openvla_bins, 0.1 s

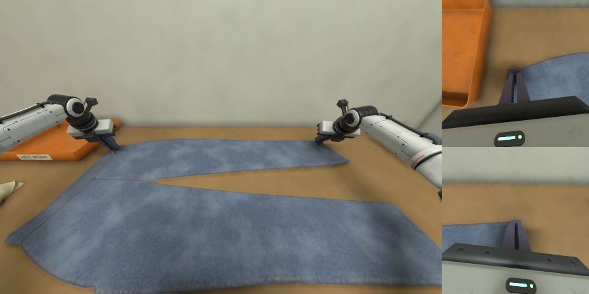R 476 -36 713, 13 23 96, 98 12 -17, 5. L -478 1 660, -10 47 88, 98 -12 17, 8. Base. Head 0 35. Camera 1200, 0 -82 -57

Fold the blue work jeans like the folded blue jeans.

126 122 123 128 127 128 9 129 123 123 128 128 128 17 128 128 128 128 128
